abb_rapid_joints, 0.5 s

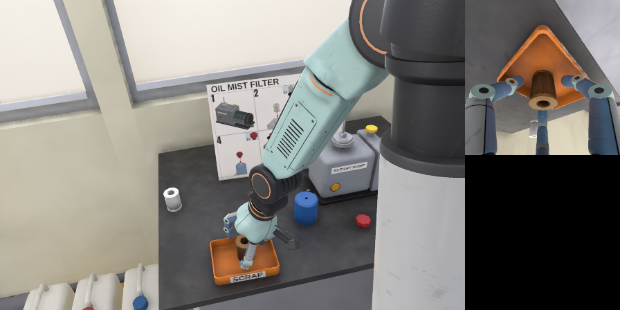R joints -25 18 128 2 5 -76, 376 208 784, 26 20 -94, -16 97 17, 70, tips 0 -43 147, 37 21 146, -37 22 146. Torso joints 164. Base. Camera -129 333 1408, 80 -18 -57, -28 -96 -8
MoveAbsJ [-24.8,17.8,128.3,1.6,5.2,-75.8], vmax, fine, tool0;
g_MoveTo 69.9;
Set_thumb [0.0,-42.8,146.6];
Set_index [37.3,21.2,146.2];
Set_middle [-37.3,21.5,146.0];
Set_torso [163.5];
Set_base [0.0,0.0,0.0];

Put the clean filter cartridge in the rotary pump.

MoveAbsJ [-25.8,12.0,123.9,-1.8,14.9,-70.6], vmax, fine, tool0;
g_MoveTo 70.2;
Set_thumb [0.0,-43.6,146.6];
Set_index [37.6,21.2,146.2];
Set_middle [-37.3,21.5,147.0];
Set_base [0.0,0.2,0.0];
